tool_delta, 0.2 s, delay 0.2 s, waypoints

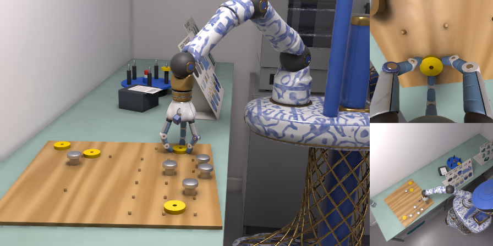R -2 505 1286, 0 100 0, -79 0 61, 46, tips 0 -31 147, 28 16 147, -26 15 146. Base. Camera 530, 1 32 95, 100 -2 0

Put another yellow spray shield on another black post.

R500500488500500500483t500508497i490494496m508496497 B500501500
